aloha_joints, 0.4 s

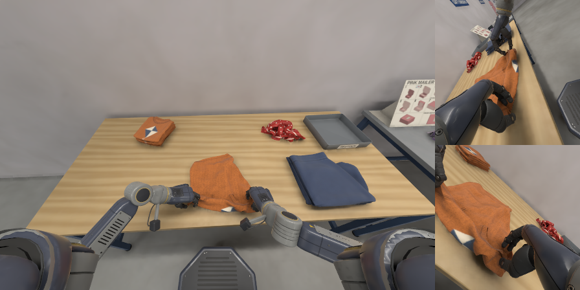R joints 89 52 -146 126 -16 -58 70, 337 -148 873, 14 2 -99, 98 16 14, 22, tips 15 29 124, 25 66 126, 6 66 125, -10 40 61, -21 40 57. L joints 99 37 -119 112 63 -63 -50, 328 120 864, 3 -8 -100, -34 94 -8, 23, tips 15 -29 124, 24 -66 126, 7 -68 125, -10 -40 62, -21 -39 57. Torso joints 646. Base. Head 0 49. Camera 110 0 1504, 66 0 -75, 0 -100 0
[1.720, 0.646, -2.068, 1.961, 1.097, -1.094, -0.877, 0.24, 0.015, -0.029, 0.124, 0.024, -0.066, 0.126, 0.007, -0.068, 0.125, -0.010, -0.040, 0.062, -0.021, -0.039, 0.057, 1.548, 0.916, -2.541, 2.200, -0.271, -1.012, 1.226, 0.23, 0.015, 0.029, 0.124, 0.025, 0.066, 0.126, 0.006, 0.066, 0.125, -0.010, 0.040, 0.061, -0.021, 0.040, 0.057, 0.646, 0.000, 0.000, 0.000, -0.001, 0.851]

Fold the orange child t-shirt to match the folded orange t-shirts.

[1.670, 0.707, -2.068, 1.970, 1.127, -1.040, -0.838, 0.44, 0.015, -0.018, 0.124, 0.024, -0.075, 0.126, 0.006, -0.076, 0.125, -0.010, -0.040, 0.066, -0.021, -0.039, 0.060, 1.547, 0.920, -2.535, 2.208, -0.263, -1.015, 1.222, 0.45, 0.015, 0.017, 0.124, 0.023, 0.076, 0.125, 0.006, 0.076, 0.125, -0.010, 0.040, 0.065, -0.021, 0.039, 0.059, 0.645, 0.000, 0.000, 0.000, 0.002, 0.851]
